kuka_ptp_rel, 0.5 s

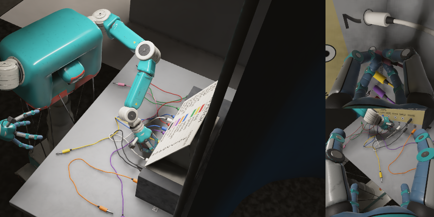R joints 105 137 -110 132 162 -52 76, 295 -349 301, 41 83 -38, 24 -51 -83, 126, tips 0 -73 123, 73 0 123, 0 73 123, -73 0 123. L joints 97 18 -110 79 57 -63 157, 589 55 55, 65 15 -75, -35 -81 -47, 8, tips 0 15 121, 5 0 116, 0 -6 117, -17 0 122. Torso joints 467. Base. Camera 1134 -843 1513, -34 57 -74, 77 63 13

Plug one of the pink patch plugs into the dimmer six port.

R: PTP_REL {A1 0.03, A2 -0.27, A3 -0.08, A4 -0.14, A5 0.03, A6 0.12, A7 0.00}
L: PTP_REL {A1 -1.15, A2 -0.41, A3 0.48, A4 -4.71, A5 0.92, A6 1.93, A7 -3.97}
L: GRIP(0.0)
